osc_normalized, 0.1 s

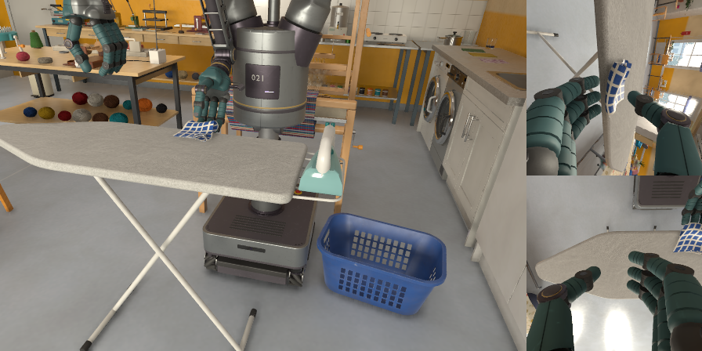R 561 -484 1101, 0 1 -100, 0 100 1, 60, tips 0 -45 232, 37 42 235, 0 43 235, -37 43 235. L 466 -158 914, 85 1 -53, 53 0 85, 59, tips 0 45 232, 37 -43 235, 0 -42 235, -37 -43 235. Camera 1642 345 1340, -87 -19 -46, -23 97 3

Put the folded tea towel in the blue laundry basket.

[0.000, 0.000, 0.000, 0.000, 0.000, 0.000, 0.41, 0.000, 0.000, 0.000, 0.000, 0.000, 0.000, 0.000, 0.000, 0.000, 0.000, 0.000, 0.000, 0.036, 0.000, 0.015, 0.000, 0.000, 0.000, 0.41, 0.000, 0.000, 0.000, 0.000, 0.000, 0.000, 0.000, 0.000, 0.000, 0.000, 0.000, 0.000]
